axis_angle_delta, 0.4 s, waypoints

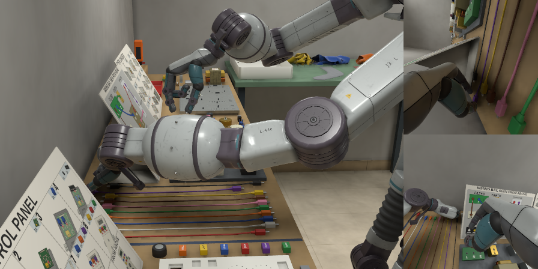R 654 -60 223, 11 32 -94, 94 -34 0, 11, tips 22 36 153, 23 80 154, 9 54 93. L 895 13 25, 67 -22 -71, 30 95 -1, 12, tips 21 -35 153, 23 -81 155, 9 -54 92. Base. Camera 654 1178 582, -4 -94 -34, -100 5 0

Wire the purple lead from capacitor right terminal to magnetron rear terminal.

right position: 0.0 0.0 0.0; gripper: 1.1; thumb: 0.0 0.0 0.0; index: 0.0 0.0 0.0; middle: 0.0 -0.1 0.0
left position: 0.1 0.0 -0.9; gripper: 1.2; thumb: 0.0 0.1 0.0; index: 0.1 0.0 0.0; middle: 0.0 0.0 0.0
base: 0.0 0.0 0.0
